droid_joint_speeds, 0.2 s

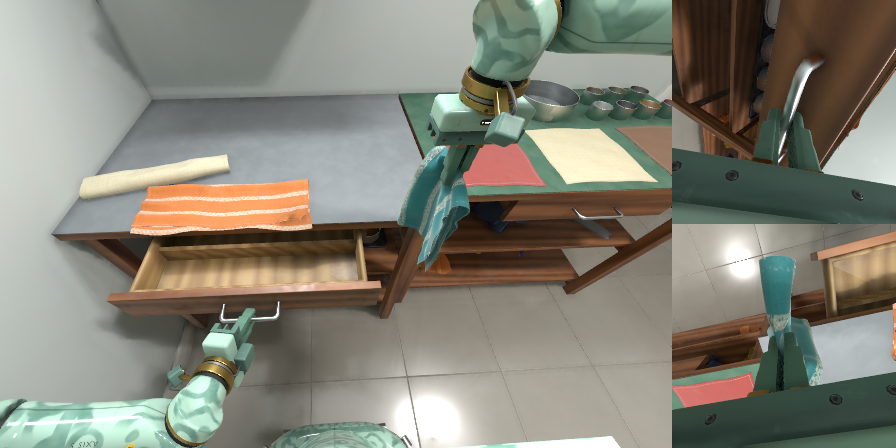R joints 127 44 -110 107 -103 101 -152, 489 -204 989, -1 0 -100, 0 100 0, 3. L joints 37 51 -99 120 -26 -81 44, 384 173 697, 88 -18 -45, 46 1 89, 10. Torso joints 247. Base. Head -3 52. Camera 181 -4 1274, 61 -3 -79, -5 -100 0

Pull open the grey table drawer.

[0.00, 0.00, 0.00, 0.00, 0.00, 0.00, 0.00, 1.00, -0.20, 0.03, -0.02, 0.09, -0.14, -0.16, 0.05, 1.00, 0.000, 0.000, 0.000, 0.00, 0.00, 0.00]
